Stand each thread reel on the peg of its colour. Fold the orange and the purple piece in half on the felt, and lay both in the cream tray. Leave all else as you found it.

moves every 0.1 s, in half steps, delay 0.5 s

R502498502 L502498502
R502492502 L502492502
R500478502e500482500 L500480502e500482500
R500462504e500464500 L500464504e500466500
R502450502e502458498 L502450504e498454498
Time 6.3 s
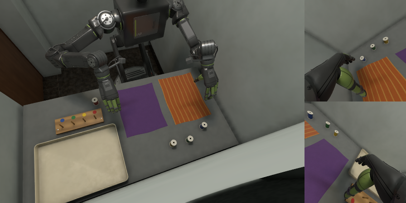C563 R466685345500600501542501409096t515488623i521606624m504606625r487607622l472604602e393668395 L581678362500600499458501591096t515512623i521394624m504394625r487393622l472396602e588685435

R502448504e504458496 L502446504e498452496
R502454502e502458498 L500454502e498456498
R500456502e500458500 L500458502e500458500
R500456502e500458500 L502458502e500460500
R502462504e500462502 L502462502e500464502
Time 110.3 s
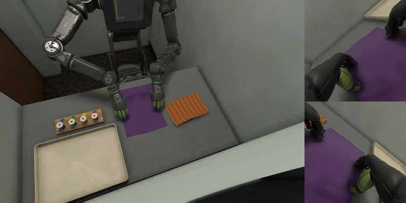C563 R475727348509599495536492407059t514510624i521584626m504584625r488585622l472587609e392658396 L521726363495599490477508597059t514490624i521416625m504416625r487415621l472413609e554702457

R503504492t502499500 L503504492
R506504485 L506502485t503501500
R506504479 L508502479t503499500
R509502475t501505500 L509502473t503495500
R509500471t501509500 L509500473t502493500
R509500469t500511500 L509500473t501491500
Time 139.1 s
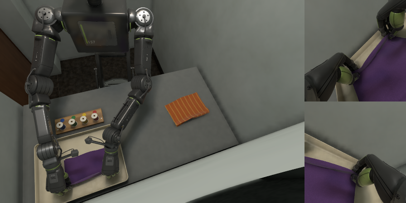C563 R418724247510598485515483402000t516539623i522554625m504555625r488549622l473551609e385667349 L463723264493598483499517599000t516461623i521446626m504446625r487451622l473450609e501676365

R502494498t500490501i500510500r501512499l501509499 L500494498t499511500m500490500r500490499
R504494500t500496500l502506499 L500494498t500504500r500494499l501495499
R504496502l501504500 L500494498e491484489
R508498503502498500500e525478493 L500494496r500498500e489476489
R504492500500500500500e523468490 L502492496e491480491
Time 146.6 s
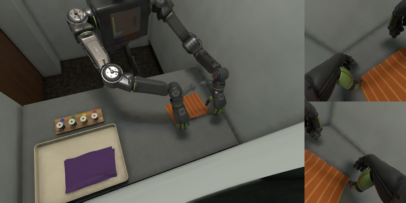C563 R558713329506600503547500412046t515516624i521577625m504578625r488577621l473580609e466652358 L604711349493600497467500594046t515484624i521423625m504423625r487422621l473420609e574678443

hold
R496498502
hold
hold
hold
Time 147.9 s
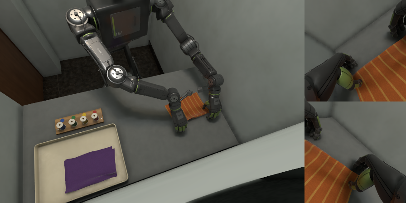C563 R558726329506600503546500411046t515516624i521577625m504578625r488577621l473580609e470660363 L605725350493600497467501594046t515484624i521423625m504423625r487422621l473420609e571682444

R498510500 L496510500
R498506500 L496506500
hold
R498504502
hold
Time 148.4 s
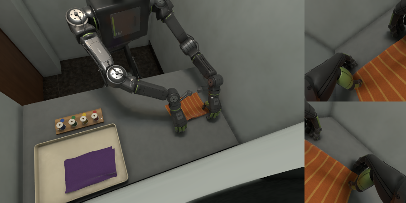C563 R558726328506600503546500411046t515516624i521577625m504578625r488577621l473580609e470660363 L605726349493600497467500594046t515484624i521423625m504423625r487422621l473420609e571682444

hold
R496504504 L496506504t501498500m500499500
R493502507 L493504509
R493502511t501500500 L491504513
R492502515 L490504515
R493502513t501497500 L493504513t501502500
Rt501496500 Lt501504501m500500501
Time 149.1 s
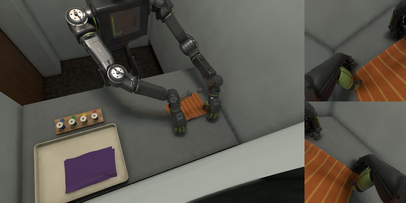C563 R558727328506600503546500411047t514516624i521577625m504578625r488577621l473580609e471660364 L605726349493600497467501594047t515485624i521423625m504423625r487422621l473420609e571682443

Rt501495501 Lt501505501
R496500504t501495501 L496504504502500500500t501506501m500501501
Rt500495501 Lm500501500
Rt500495501 L496504504t500505500
Rt500497500i500499500m500499500r500499500 Lt500501500i500501500m500502500r500501500l500503500
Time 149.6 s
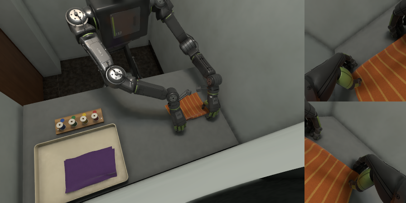C563 R557727330506600503546500411043t515520624i521577625m504578625r488577621l473580609e469660362 L604726351494600497467501594042t515480624i521423625m504422625r487422621l473420609e571684446

R496502504t499503500i500496500m500495500r500496500l500496500 L495504506t499496500i500505500m500506500r500505500l500505500
R495502508t499505500i500495500r500495500 L493504509l500506500
R493502507i500495500m500495500r500495500l500496500 L493504509t500495500i500505500r500505500l500505500
R493502507t500504500i500495500m500495500r500495500l500496500 L495504510t500495500i500505500m500506500r500505500l500505500
R495502508t500504500i500495500m500495500r500495500l500496500 L495504508t500496500i500505500m500506500r500505500l500505500
R495502508t500504500i500495500m500495500r500495500l500496500 L495504508t500496500i500505500m500506500r500505500l500504500
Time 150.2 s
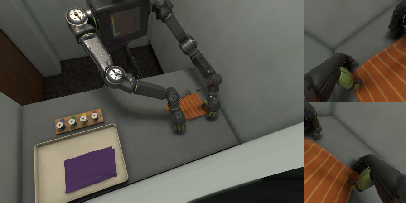C563 R557727331506600503546500411045t516517625i521577625m504578625r488577621l473580609e469660362 L604726351494600497467501594047t516484625i521423625m504422626r487422621l473420609e571684446

R493502507t500504500i500495500m500495500r500495500l500495500 L495504510t500495500i500505500m500506500r500505500l500504500
R493504507t500504500i500495500m500495500r500496500l500495500 L495506510t500495500i500505500m500506500r500505500l500504500
R493504507t500504500i500496500m500496500r500497500l500495500 L495506510t500495500m500505500
R493504507t500504500l500496500 L495506510t500498499m500501499r500506500l500506500
Rt501503499i500497499r500494500l500493500 L495506508t501494499i500504499m500502499r500506500l500506500
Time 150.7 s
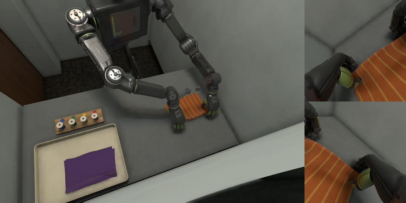C563 R557727332506600503546500411032t515523624i521570625m504570625r488570622l472574609e468661362 L603726353494600497467501594033t515477625i521430625m504428626r487430621l472428609e572685448

R496504504t501507498i500494498m501498499r500494500l500493500 Lt501491498i500506499m500503499l500505500
Rt501510497i500493498m501497499r500495500 Lt501490497i499507498
Lm500503499r500501500l500502500
Lt500494499m500502500r500502500
Rr500499500 Lt500499500i500501500
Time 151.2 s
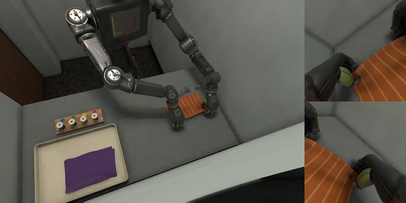C563 R556727334506600503546500411018t515530624i521563626m504563625r488564622l472566609e467661361 L602726355494600497467500594019t515470624i521437626m504436625r487438621l472435609e572685450

Rt501503500m500498500 Lr500501500
Rt501502500l500499500 L496502504t500501501r500501500l500501500
R496500502t501504499i500496499r500499500 Lt500497499i500503499m500501500
R496500502m500497499l500499500 L496500504t500496499m500502500l500501500
R498498502t500505499r500499500l500499500 Lt500495499i500504499r500501500l500501500
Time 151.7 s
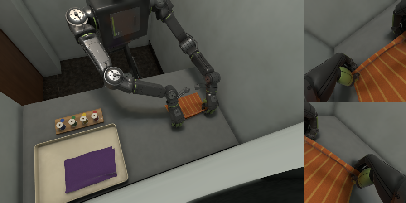C563 R556727334506600503546500411008t515537622i521558624m505561624r488557622l472559609e467661361 L602726355494600497467500594006t516462622i520443624m504440624r487443621l472441609e572686450

L498498502
R496496502i499496499r500499500 L498496502m500502500l500501500
R496496502t500504499r500499500l500499500 Lt500496499i500504499m500503500r500501500l500501500
R496494502t500504499m500497500r500499500 L498492502l501502500
R498488502i500497500m500498500r500499500l500499500 L498486502t500495498r500502500
R498480502t501504499r500499500 L498478500i500505499m500503499
R498474502i500496499m500498499r500498500l501498500 L496472500
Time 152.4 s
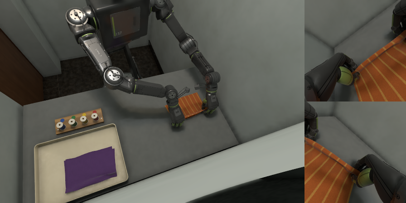C563 R556727334506600503546500411005t516539622i521557624m504560625r488556622l472557609e467661361 L602726355494600497467500594003t516460622i521444624m504441624r487445621l472443609e572686450

R496470500t501505499i500496499 L498468500l500501500
R496466500i500496499 L498466500t500494498
R496474500r500499500l500499500 L498474502
Rt500505498i500495498m500498500l500499500 L498488502r500501500
R498494502r500499500
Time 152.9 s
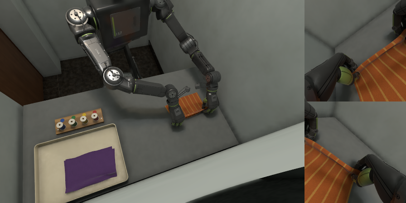C563 R556725334506600503546500411001t515540622i521555625m505557624r488554622l472556609e466659360 L602724355493600498467500594002t516460622i521444625m504443625r487447622l473445609e572685450

Rl500499500
hold
hold
hold
Ri499495499 Le487510491
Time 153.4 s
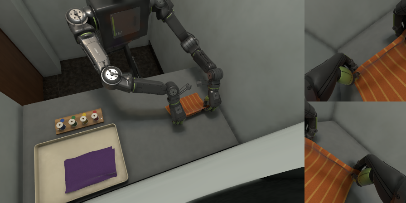C563 R556719334506600503546500411000t516541623i521555625m504556624r488552622l473554609e465656358 L602718355493600498467500594002t516461623i521445625m504443625r487448621l473446609e574684450

Le476518483
L496498502e472520479
R498498500t501506498r500499500 Le478514483
Rm500498500
Ri500495498
Rl500499500
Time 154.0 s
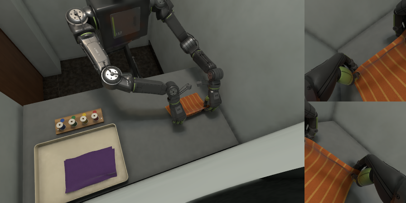C563 R556719334506600503546500411000t516540623i521554625m504556624r488552622l473553609e465656358 L602718355493600498467500594002t516461623i521445625m504443625r487448621l473446609e573684449

Rt501507498
hold
hold
R496482504498498498500m500498499r500499500 L496482502496500500500
R494464503494498495500 L496464504494500497500
R494442503489500495500 L495442506490500497500
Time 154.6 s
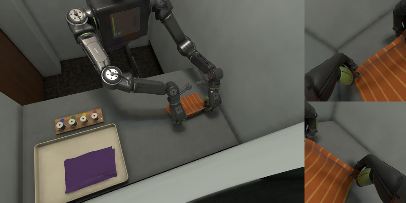C563 R556719334506600503546500411000t516540623i521554625m504555625r488551622l472552609e466656358 L602718355493600498467500594002t516461623i521445625m504443625r487448621l473446609e568688447

R491426505487500493500 L495424506485500494500
R493412509485500490500 L495412508483500494500
R493410507485500492500 L495408510483498494500
R495408508485498492500 L495406508483498494500
R493410505485498490500e487466489 L495410508485500494500
R493412507485500490500e493470493 L495412506485500494500
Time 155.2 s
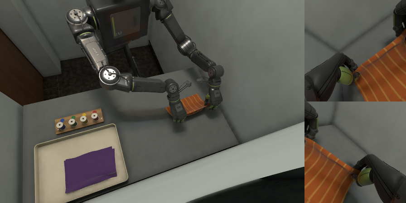C563 R555712334508600499546495411000t516540623i521554625m504555625r488550622l473552609e463653356 L602711355495600493467505594002t516461623i521445625m504443625r487448621l473446609e569688448

R493420507485500492500 L495420506485500494500
R495436506489500495500 L495434506486500497500
R496460504492500497500 L496456504492500497500
R498478502 L498476502
hold
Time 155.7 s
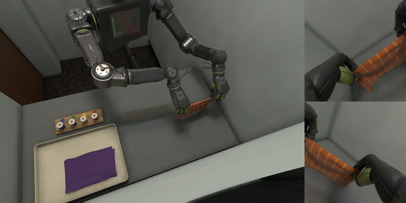C563 R555688336517597484546478414000t516540623i521554625m504555625r488550622l473552609e459642351 L601687357501597477467522592002t516461623i521445625m504443625r487448621l473446609e573686451

hold
hold
R498496502
hold
L496498502498500500500
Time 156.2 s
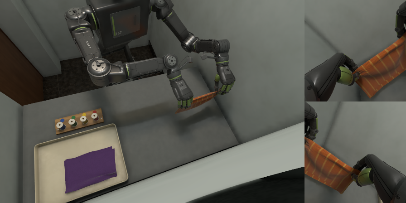C563 R554674337521595475545468416000t516541623i521554625m504555625r488550622l473552609e458636351 L601673358504595468468532589002t516461623i521445625m504443625r487448621l473446609e574683451

R496498502
L498496500500500500500
L498496500
B500499497
B501495486
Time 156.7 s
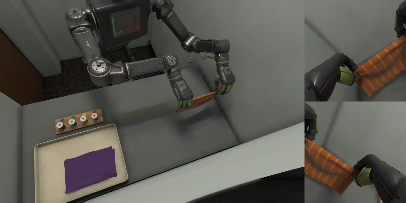C563 R555674337521595476545468416000t516541623i521554625m504555625r488550622l473552609e458636351 L601673358504595468468531589002t516461623i521445625m504443625r487448621l473446609e574683451

B501489470
B502483454
B502479443
B502476435
B502474431
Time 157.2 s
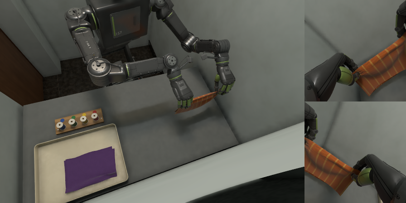C563 R554674337521595475545468416000t516541623i521554625m504555625r488550622l473552609e458636351 L601673357504595468468532589002t516461623i521445625m504443625r487448621l473446609e574683451

B502475432
B502477438
B502481448
B501486461
B501491475
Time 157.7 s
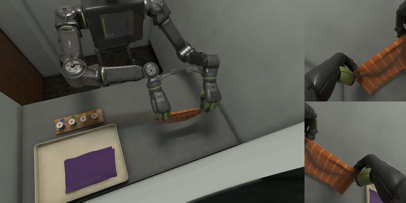C563 R523674317516595472529469410000t516541623i521554625m504555625r488550622l473552609e431636348 L572673329498595468484532594002t516461623i521445625m504443625r487448621l473446609e563683426

hold
hold
hold
hold
hold
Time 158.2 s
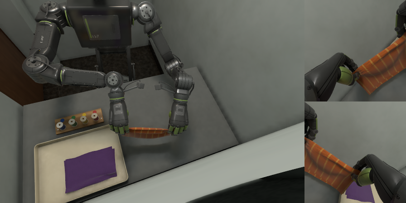C563 R482674301510595469509469405000t516541623i521554625m504555625r488550622l473552609e399636352 L532673303492595469505532595002t517461623i521445625m504443625r487448621l473446609e545683400

hold
hold
hold
hold
hold
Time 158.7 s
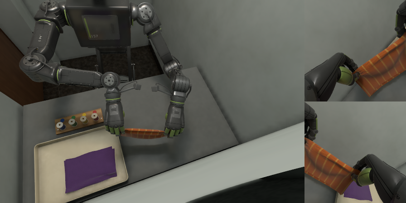C563 R480674301509595469508468405000t516541623i521554625m504555625r488550622l473552609e397636352 L531673301491595469506532595002t517461623i521445625m504443625r487448621l473446609e543683398

hold
R480498502 L479498506
R458498501 L459498510
R432498499500498500500 L432498513500498500500
R412498498 L410496516
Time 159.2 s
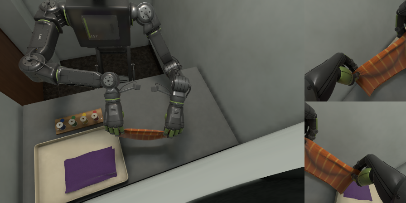C563 R479674301509595469508469405000t516541623i521554625m504555625r488550622l473552609e396636352 L530673301491595469506532595002t517461623i521445625m504443625r487448621l473446609e543683398

R400500499500498500500 L399498519500498498500
R400500499500496500500 L399498519500496498500
R400500499 L399498519
R400500499500498500500 L399498519500498500500
R400500499500498500500 L399498519
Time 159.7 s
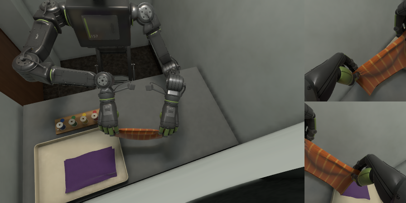C563 R471674300509595469508468405000t516541623i521554625m504555625r488550622l473552609e388636352 L522673303491595469505532595002t517461623i521445625m504443625r487448621l473446609e540685397

R400500497500498500500 L401498519500498500500e456500481
R400500497500498500500 L401498519e479484476
R401500499500498500500 L403498520500498500500e493470469
R401500499500498500500 L405500520500496500500e494460463
R404500498500498500500 L405502520e488454459
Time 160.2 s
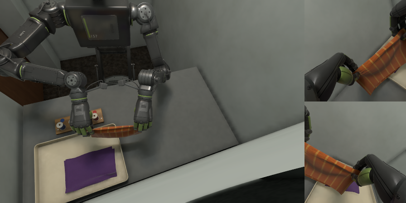C563 R444674300510595469510468406000t516541623i521554625m504555625r488550622l473552609e362636358 L495674307492595469503532595002t517461623i521445625m504443625r487448621l473446609e528689393

R406506496500496500500 L406504518500498500500e470464463
R414516495502498500500 L414512515502498500500e450484477
R441536490506500503500 L439534505504498500500e456504493
R473556485508500503500 L470558495508498501500e477518508
R500568478510500501500 L498570482510500501500e495522513
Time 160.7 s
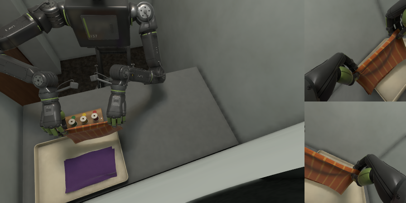C563 R417675299511594469512468406000t516541623i521554625m504555625r488550622l473552609e340636371 L468674312493595468501532595002t517461623i521445625m504443625r487448621l473446609e521683385

R511566469508500501500 L513570473510500501500e502518514
R516558460506500503500 L520566462508500501500e505510509
R517550452504500502500 L519556452506500501500
R520546448504500500500 L522552446504500500500
R520546446 L524548444504500500500
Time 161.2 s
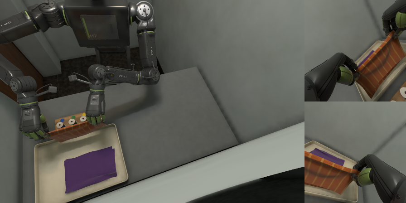C563 R398683297511596473514472405000t516541623i521554625m504555625r488550622l473552609e330638381 L447681314494595471499529596002t517460623i521444625m504443625r487448621l473446609e512680380

R520544446502500500500 L526548443504500500500
R520546446504500500500 L524548442504500500500
R522544446 L524548442504500500500
R522544446502502502500 L524548442
R520544446504502502500 L524548444502500502500
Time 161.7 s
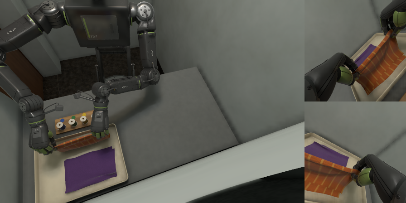C563 R401698286510597479515477404000t516541623i521554625m504555625r488550622l473552609e340643371 L450697304494597477499523597002t517460623i521445625m504443625r487448621l473446609e512683382

R520542448504500500500 L526546446504500502500
R517536456 L521538454
R512526467 L516528466502500500500e474468481
R504510484i499494498 L512514483e487476487
hold
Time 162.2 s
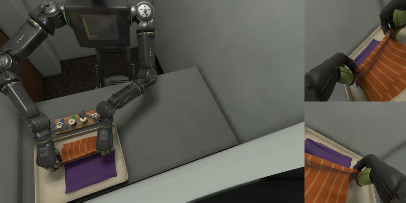C563 R407713269510598483515481403000t516541623i521554625m504555625r488550622l473552609e356649362 L456711287494598481499519598002t517460623i521445625m504443625r487448621l473446609e508680380

R500496504 L504498502
hold
hold
hold
R502496500i500495498 L504496500
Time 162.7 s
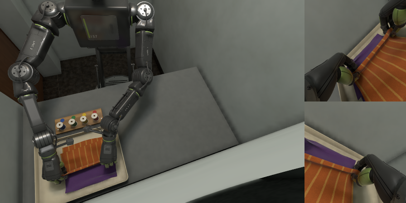C563 R411722259510598485515483402000t516540623i521554625m504555625r488550622l473552609e373655357 L460721276494599484500516599002t517460623i521445625m504443625r487448621l473446609e501674375

R502494498t500500499i500501499m500503500r499506501l499505501 L504496498t499500500i500499500m500497500r500494501l499495501e497488494
R502494498t500488501i500512500m500512500r500512500l498515501 L502496498t499512502i500489501m500489501r500484501l499489501e497484492
R502494498t499480502i500519501m500515501r500521500l498520500 L502496496t498519502i500482501m500485501r500480500l499481501e495482491
R504494500t499481502i500517501m500515501r500516500l500514499 L500494496t499518501i500484500m500486500r500487499l500483500e492486495
R502494500r500510500l502510499 L500494496m500492500r500491499l500489499e493484493
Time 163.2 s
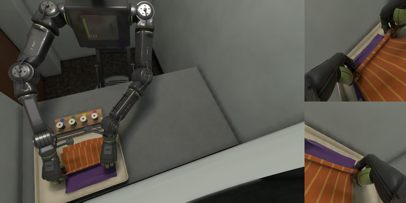C563 R411722258510598484515483403000t516540623i521554625m504555625r488550622l473552609e374655357 L460721276493598484499516599002t517460623i521445625m504444625r487448621l473446609e501674375

R502494498r500506500l502506499 L500496498l501495499e492486495
R504494498 L502494498e493488493
R504496498 L502494498e493486493
R502492498 L502492498e493484493
R502476502 L502476498e501480492
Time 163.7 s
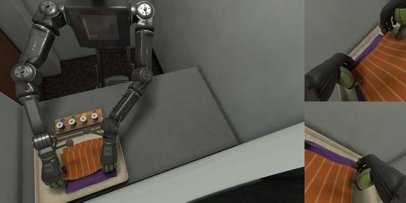C563 R411721257510598484515483403035t515522625i521572626m504572626r487570622l471572610e376655356 L460720274493598484499516599036t515478624i521427626m504428625r487429622l472426610e501671374

R502454504 L502456502e515474490
R499426508 L501430508e529466489
R500406516 L500410516e535464490
R498402540 L498406538e549476497
R493408564 L495414562e556486502
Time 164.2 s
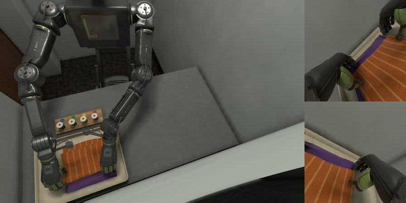C563 R411720255510598485515483403040t515519625i521574626m504574626r488575622l473577609e379656356 L460719272494598484499516599040t515481624i521425625m504426625r487425621l472423609e501667372

R489426581 L493430580e555494508
R491442585502500500500 L491444584500500500500e545498509
R494460572 L492462570e531500507
R497474550 L497476546
R501488524 L500488522
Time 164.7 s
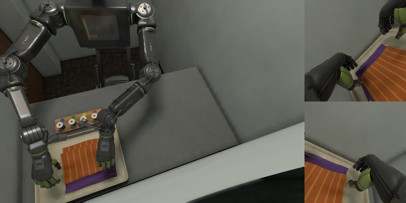C563 R411700260510598484515483403040t515519625i521574626m504574626r488575622l473577609e367644356 L460699278493598483499517599040t515481624i521425625m504426625r487425621l472423609e510660370

R501496508 L501496508
hold
hold
hold
hold
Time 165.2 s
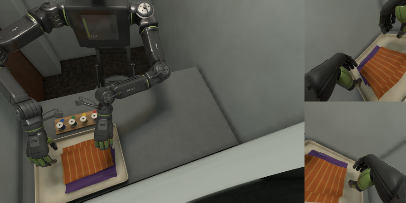C563 R408688277510598484514483402040t515519625i521574626m504574626r488575622l473577609e349635364 L458688294494598483499517599040t515481624i521425625m504426625r487425621l472423609e522659372

R504496502
R506496503 L504498502
hold
R504498502 L504498502
hold
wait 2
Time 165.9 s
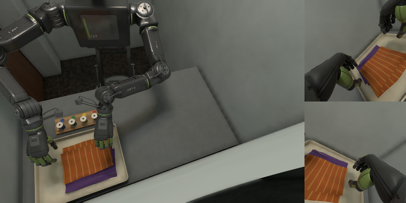C563 R408688278510598485514484402040t515519625i521574626m504574626r488575622l473577609e348635365 L458688295494598484499516599040t515481624i521425625m504426625r487425621l472423609e522659372

hold
hold
hold
hold
hold
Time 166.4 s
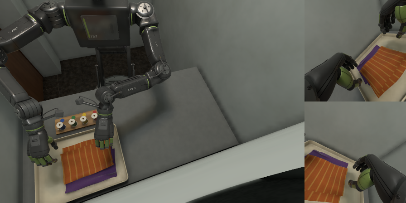C563 R409688278510598485514484402040t515519625i521574626m504574626r488575622l473577609e349635365 L458688295494598484499516599040t515481624i521425625m504426625r487425621l472423609e523659372

hold
hold
hold
hold
hold
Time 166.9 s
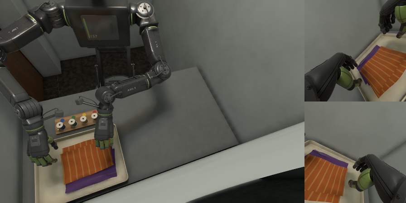C563 R409688278510598485514484402040t515519625i521574626m504574626r488575622l473577609e349635365 L458688295494598484499516599040t515481624i521425625m504426625r487425621l472423609e523659372

done
